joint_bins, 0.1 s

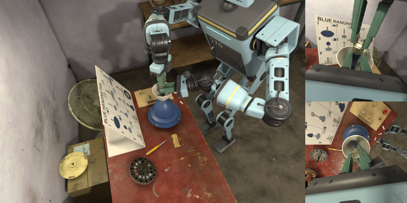R joints 131 -3 -88 57 -80 98 125, 560 50 1044, 1 0 -100, -89 -45 -1, 21. L joints 93 46 -78 124 7 -39 -112, 559 51 994, 75 -62 -20, -64 -77 -1, 21. Torso joints 394. Camera 958 695 1733, -31 -60 -74, -83 54 -9

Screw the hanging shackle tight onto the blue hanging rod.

129 128 126 128 130 127 167 1 128 128 128 128 128 128 128 0 128
